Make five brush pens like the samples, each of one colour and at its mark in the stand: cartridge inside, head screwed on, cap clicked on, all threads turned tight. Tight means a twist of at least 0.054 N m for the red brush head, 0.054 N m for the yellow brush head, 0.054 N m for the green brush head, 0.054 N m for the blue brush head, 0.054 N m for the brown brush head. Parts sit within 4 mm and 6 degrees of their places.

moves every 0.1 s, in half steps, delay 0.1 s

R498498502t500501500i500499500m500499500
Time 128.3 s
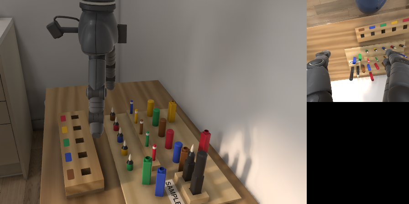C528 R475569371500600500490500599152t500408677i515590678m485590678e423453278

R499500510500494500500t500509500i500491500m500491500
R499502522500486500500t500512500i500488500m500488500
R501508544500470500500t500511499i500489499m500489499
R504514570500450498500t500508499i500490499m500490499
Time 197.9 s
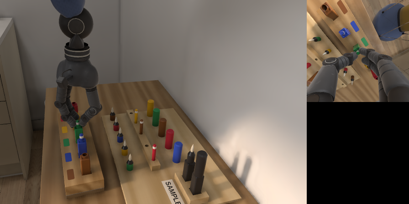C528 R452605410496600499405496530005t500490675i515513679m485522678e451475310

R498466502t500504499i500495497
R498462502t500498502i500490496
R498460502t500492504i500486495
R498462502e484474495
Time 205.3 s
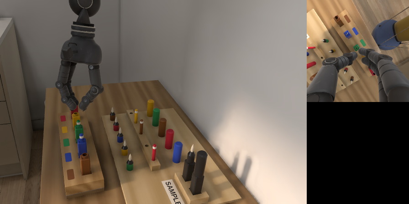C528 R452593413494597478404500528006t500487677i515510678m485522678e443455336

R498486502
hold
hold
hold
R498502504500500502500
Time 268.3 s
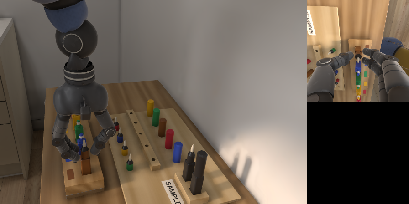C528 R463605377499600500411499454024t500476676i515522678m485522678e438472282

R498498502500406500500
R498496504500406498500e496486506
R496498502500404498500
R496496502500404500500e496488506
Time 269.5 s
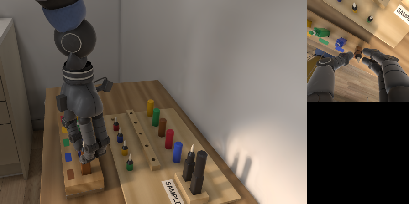C528 R463605377500600500574500433024t500476676i515522678m485522678e437467284

hold
hold
Rt500510500i500490499m500490499
hold
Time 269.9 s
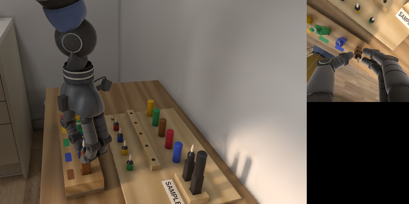C528 R463605377500600500576500435023t500477676i515522678m485522678e437467284

Ri500490499m500490499
Ri500490498m500490498
Rt500504499i500489497m500489497
Rt500507498i500488496m500488496
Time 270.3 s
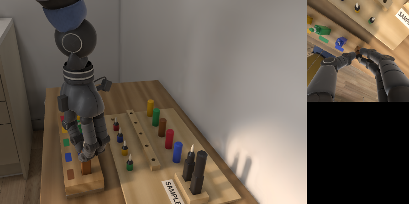C528 R463605377500600500576500435006t500483677i515512677m485512677e437467284

Rt500510497i500487495m500487494
Rt500513496i500487495m500486494
Rt500517494i500486494m500485493
Rt500520492i500486493
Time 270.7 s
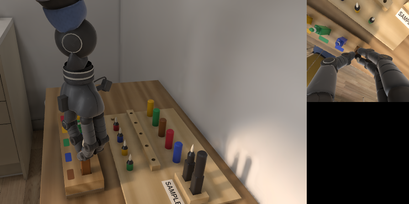C528 R463605377500600500576500435003t500482678i515507676m485509676e437467284

hold
hold
R498496502500530500500
R498496502500564500500t500506498i500498499m500495498
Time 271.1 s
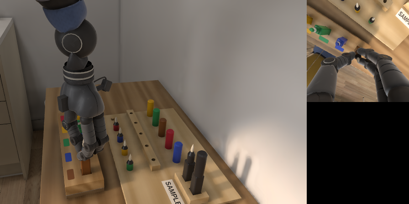C528 R463605377500600500574500433002t500483678i515507676m485509676e437468284

R498498502498582500500t500508496i500497498m500493497
R498498502498590500500t500511494i500496497m500491495e506516496
R498498502498592500500t500514493i500494496m500488494
R498496504500594498500t500517492i500491495m500486493e505518490
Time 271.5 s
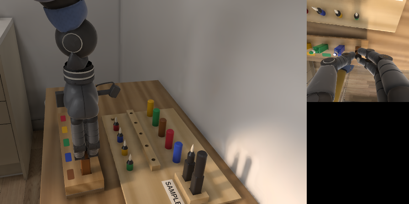C528 R463605377499600500520500402004t500483677i515509676m485509676e438471282

R500498504500592498500t500519492i500489495m500485493
R498498500500592500500e505518490
R498498500500594500500
R498496502500594500500t500503500i500497500m500496499e503516490
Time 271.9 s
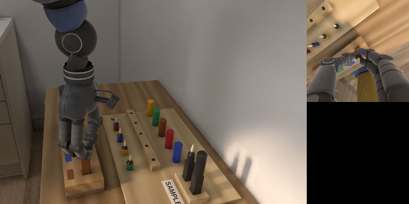C528 R463605377500600500459500409003t500484677i515509675m485509676e439474281

R498498502500594500500t500505500i500494500m500493498
R498498502498594500500t500508499i500492499m500490496
R498498502500592500500t500512497i500490497m500487494e504516494
R498498502500592500500t500515495i500489495m500485493
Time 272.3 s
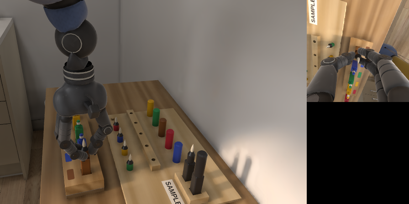C528 R463605377500600500406500466004t500482679i515508677m485509677e440478279

R498498502500594500500t500518492i500489494
R498498502500594500500e502516492
R498498502500594500500
R498498502500592500500t500504498i500498498m500497498
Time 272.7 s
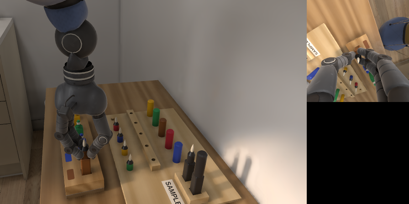C528 R463605377500600500407500536002t500483678i515508676m485508677e441481278

R498498500500580500500t500507496i500497497m500495497e502516492
R498498502500566500500t500510494i500496496m500493495
R498498502500540500500t500513493i500494496m500489494
R498496502t500516492i500493496m500486493
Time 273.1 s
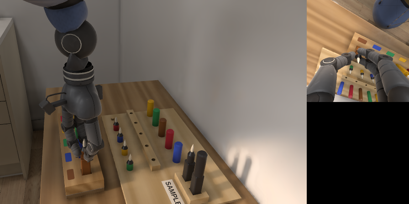C528 R463605377500600500440500580004t500483677i515508675m485510676e441483277

Rt500518492i500491497m500487494
hold
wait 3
R498494502
hold
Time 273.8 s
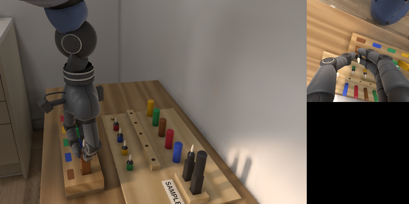C528 R463605377500600500442500581003t500483676i515507675m485510676e441483277

hold
hold
R496496502500522500500
R496496502500546500500e500506496
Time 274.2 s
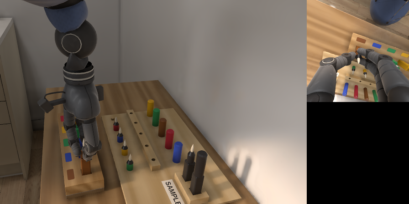C528 R463605377500600500447500585003t500483676i515507675m485510676e441484277

R498496502500558500500
R498496504500562500500
R498496504500564500500e502512494
R498496504500564500500
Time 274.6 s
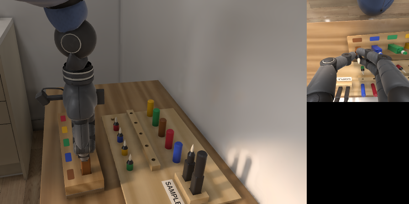C528 R463605377500600500490500600001t500484676i515504674m485512676e442485276

R498496504500558500500t500504501i500504501m500490498e498498500
R498496502500548500500t500505501i500507502m500490498e492474507
R498496502500528500500t500506502i500510504
R498498502500510500500t500509499i500512504m500487495e498496500
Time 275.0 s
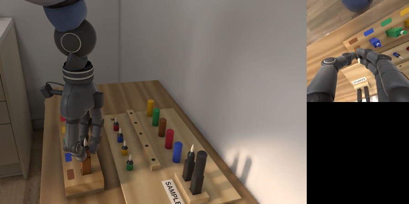C528 R463605377500600500524500597003t500484679i515505675m485514678e441481278

Rt500510497i500512505m500485494e498500498
Rt500510494i500511504
Rt500501496i500493497
R498498502500510500500t500498496i500485493
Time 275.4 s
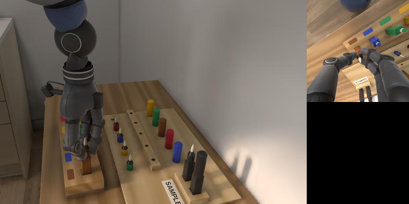C528 R463605377500600500525500597006t500485678i515514678m485512678e441481278

R496496502500532500500t500499496i500487495
R496496502500550500500t500506495i499495498m501491496
R498498502500556500500t500514495i498501501m501492496e500508492
R498498502500548500500t500515497i498502501m501490495
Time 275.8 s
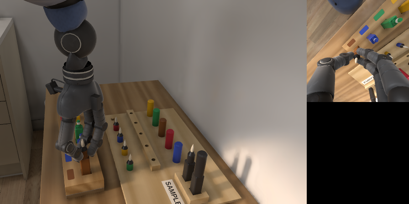C528 R463605377500600500554500584005t500480676i515506675m485507676e441482277

R498496502500526500500
hold
hold
R498498502
hold
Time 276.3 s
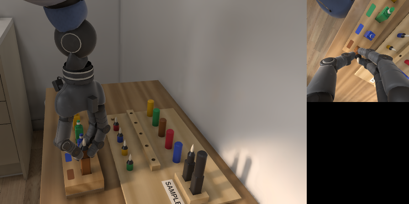C528 R463605377500600500563500577003t500483677i515509676m485508676e441483277

hold
R498500502
hold
Rt500504500
Rt500507499
Rt500511498
Rt500515496
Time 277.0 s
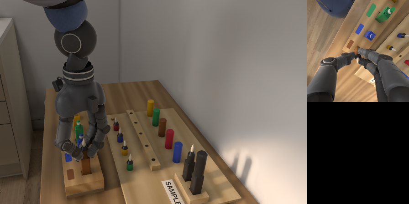C528 R463605377500600500563500577004t500482678i515509676m485508676e441483277

R498500502500518500500t500517494
R498500502500542500500t500519492
R498500504500556500500e502510496
R498498504500558498500
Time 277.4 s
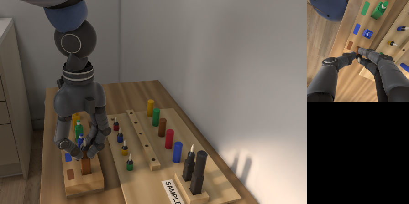C528 R463605377499600500581500559002t500485678i515509676m485511677e441484276

R500498504500540498500t500502498
R500498502500518500500t500502497i500499500m500484493
Rt500504496i500502501m500483493
R498498502t500508495i500505502
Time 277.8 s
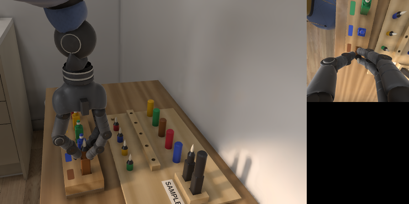C528 R463605377500600500590500543003t500482677i515505675m485510677e442485276

Rt500510495m500487494
Rt500505499i500502501m500494498
Rt500499501i500501500m500501500
Rt500498501i500502500m500501500
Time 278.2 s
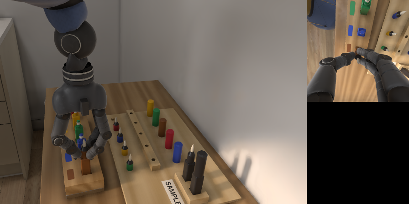C528 R463605377500600500590500543004t500482677i515506675m485511677e442485276

Rt500497500i500504500m500502500
Rt500496500i500505501m500503500
Rt500494500i500514502m500508500
Rt500496499i500514502m500509500
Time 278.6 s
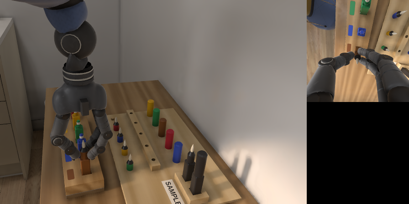C528 R463605377500600500590500543014t500477677i515512676m485516677e442485276

Rt500499500m500506501
Rt500501500i500505501m500503501
Rt500501500
hold
hold
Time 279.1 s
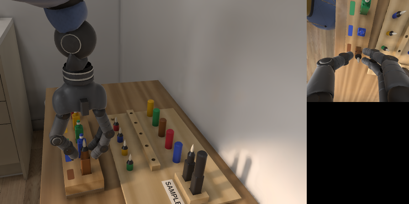C528 R463605377500600500590500543023t500476677i515522678m485522678e442485276

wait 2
R498496502
hold
R498486502
R498468502
R498438502500498500500
R498412504500496500500e474454496
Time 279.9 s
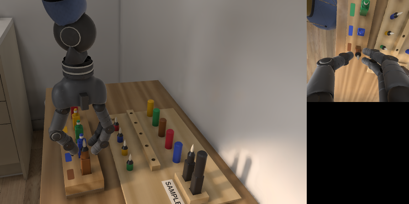C528 R463600377500600500590500543023t500476677i515522678m485522678e441483276

R509424509498470500500e480452505
R521464513498434500500e497474518
R531494518498414500500e502476526
R533504518500410500500e502476530
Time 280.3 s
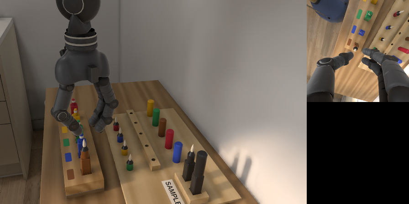C528 R467589379500600500565500576023t500476677i515522678m485522678e437472279

R529508518500410500500e506486526
R529512516500408500500e512496527
R529512518500408498500e512498525
R529516518500410498500e513498525
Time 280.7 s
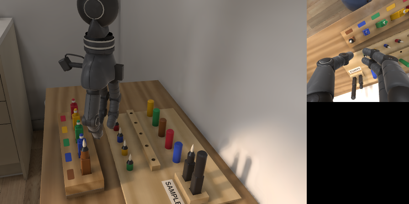C528 R474592383499600500501500600023t500476677i515522678m485522678e439470286

R529518518500410500500e512498527
R529520518500410500500e512500529
R529522518500410498500e512500529
R529526516500410498500e514502531
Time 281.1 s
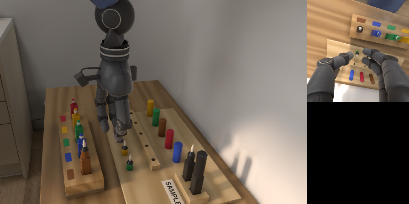C528 R481597386499600500437500577023t500476677i515522678m485522678e442468293

R529530516500410498500e516504531
R527538516500416500500e518510533
R525542516500426500500e518512531
R517540513500444498500e519524515
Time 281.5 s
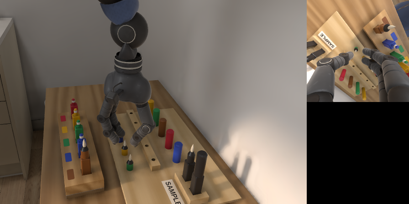C528 R488605390499600499403499525023t500476677i515522678m485522678e445470302

R510532507500464498500e518532503
R504524504500480498500
R500514502500492498500
hold
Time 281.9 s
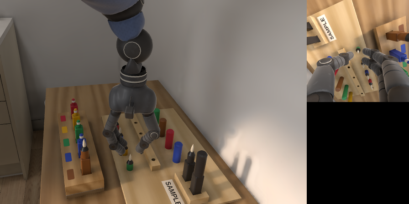C528 R489611390499600499400500507023t500476677i515522678m485522678e448474303

R498498502
hold
R498498502
hold
R498504502
R498516504
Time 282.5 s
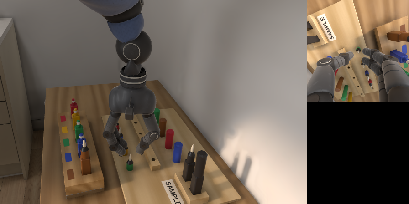C528 R489612390500600500400500507023t500476677i515522678m485522678e448474303

R498530504
R498542502
R498544502
R498536502e519554485
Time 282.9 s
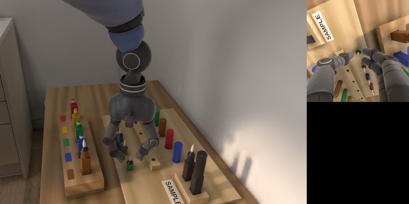C528 R489618391500600500400500507023t500476677i515522678m485522678e450478303

R496524502e517554481
R498514500e509530489
R498506502
R498502502500500500500
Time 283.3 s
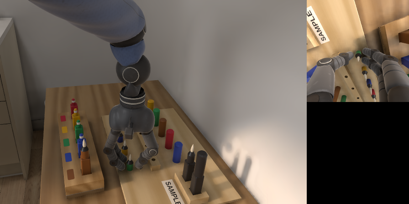C528 R489625391500600500400500507023t500476677i515522678m485522678e453486301

R498498502
hold
Rt500502500i500498500m500498500
Rt500506500i500492501m500492500
Rm500492500
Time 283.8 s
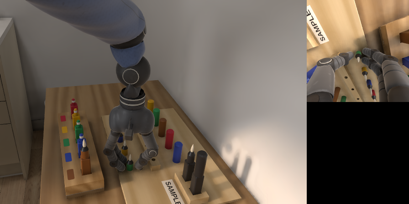C528 R489625391500600500400500507021t500477677i515521678m485521678e453487301

Ri500493500m500492500
Rm500496500
hold
Ri500497499
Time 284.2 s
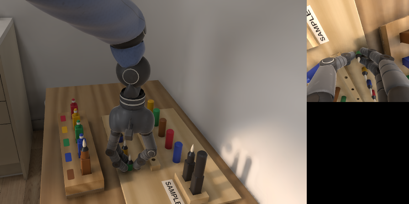C528 R489625391500600500400500507010t500482677i515514679m485513678e453487301

Rt500501499i500495499
Ri500494499
Rt500502498i500494498
hold
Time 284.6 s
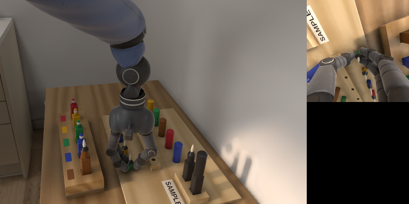C528 R489625391500600500400500507009t500481677i515512678m485513678e453487301

Rt500504499i500497498
Ri500498498
Rt500505500i500500498
R498484502
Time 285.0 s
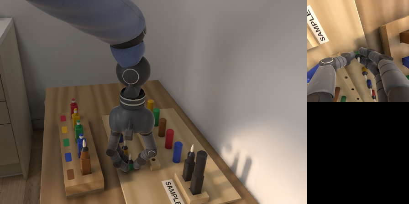C528 R489625391500600500400500507008t500482676i515512678m485513678e453487301

R498466502
R486448507500476500500
R469436516500438500500e480446507
R457434521500412500500e477438515
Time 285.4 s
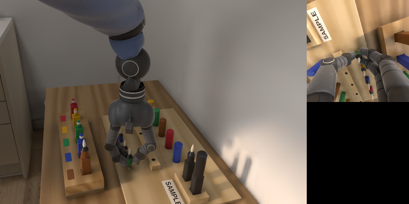C528 R488619391500600500400500500007t500484677i515514677m485514679e452483301

R450444525500402500500e477440519
R448454525500398502500e479446521
R448456525500394502500e479450521
R450460525500396500500e477452521
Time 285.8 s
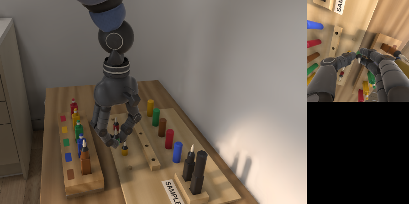C528 R477606396500600500432500426007t500484677i515514677m485514679e445465306

R448462523500396500500e477452521
R446464525500394502500e477454523
R448466525500394500500
R448470525500396500500
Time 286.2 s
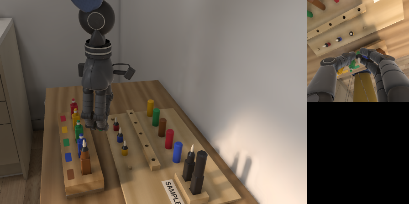C528 R466598401500600500506500400007t500484677i515514677m485514679e439454311

R448472525500396502500e478462525
R452482523500404502500e480466527
R459490520500414500500
R467500516500432500500
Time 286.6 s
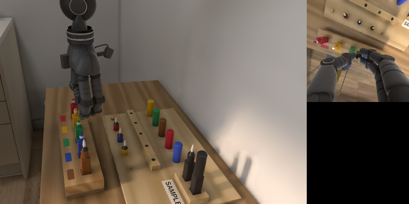C528 R455594406500600500573500432007t500484677i515514677m485514679e434446317

R475506513500452502500
R485508509500472502500
R494508504500488500500
R496504502
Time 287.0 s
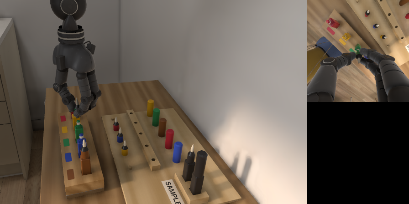C528 R451595408500600500591500458007t500484677i515514677m485514679e434446319

hold
hold
R498500502
R496508502
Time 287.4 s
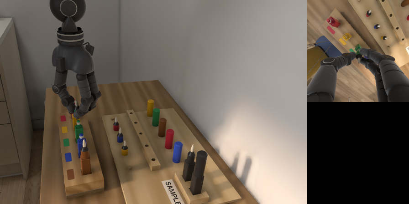C528 R451596408500600500591500459007t500484677i515514677m485514679e434446319

R494516502500498500500
R496522502
R496526502e513516509
R496524502
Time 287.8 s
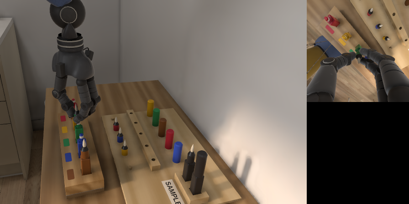C528 R450601408500600500591500459007t500484677i515514677m485514679e437449321

R498518502
R498514502
R498510502
R498506502t500497500i500498502m500498499
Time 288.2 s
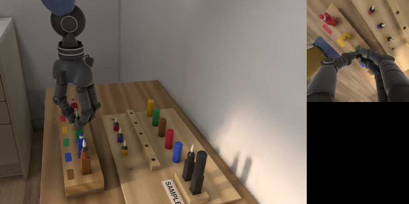C528 R450605408500600500591500459007t500484677i515513677m485514679e439451322

Rt500495500i500496502
Rt500494500i500494501m500497499
Ri500495500m500497499
Rt500501500i500498500
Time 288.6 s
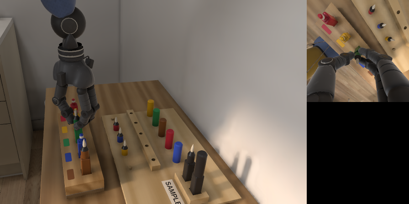C528 R450605408500600500591500459010t500478677i515509679m485511678e439451322

Rt500505500i500496497m500493498
Rt500506500i500498497m500491497
Rt500509499i500500497m500490496
Rt500512498m500490496
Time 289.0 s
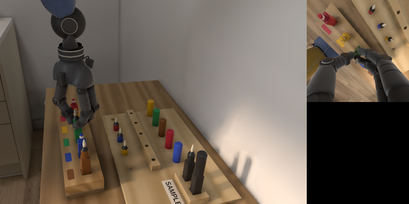C528 R450605408500600500591500459006t500480678i515508677m485509677e439451322

Rt500515496i500499498
Rt500516494i500497498m500490495
hold
hold
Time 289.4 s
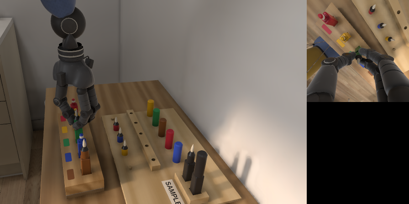C528 R450605408500600500591500459004t500485677i515512676m485511678e439451322

hold
R498498502500532500500t500499499i500495501m500496499
R500498502500566500500t500498498i500493501m500494498e511516487
R502498500500584500500t500498498m500491497
